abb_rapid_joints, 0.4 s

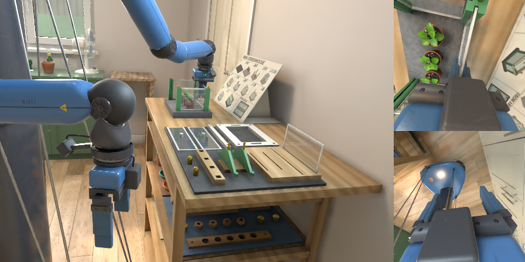R joints 7 -34 131 0 -96 -7, 225 -235 45, 0 0 -100, 0 -100 0, 94. L joints 61 36 58 -7 -87 46, 344 742 82, -5 16 -99, 96 29 0, 7. Torso joints 831. Base. Camera 374 -694 393, -2 94 -33, 100 5 8
T_ROB_R: MoveAbsJ [7.4,-34.3,130.6,0.0,-96.3,-7.4], vmax, fine, tool0;
T_ROB_R: g_MoveTo 94.0;
T_ROB_L: MoveAbsJ [60.7,35.9,57.8,-7.1,-86.9,46.4], vmax, fine, tool0;
T_ROB_L: g_MoveTo 6.5;
Set_torso [831.4];
Set_base [0.0,0.0,0.0];

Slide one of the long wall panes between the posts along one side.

T_ROB_L: MoveAbsJ [60.7,35.9,57.7,-7.1,-86.8,46.4], vmax, fine, tool0;
T_ROB_L: g_MoveTo 21.9;
Set_base [-0.1,0.1,0.0];
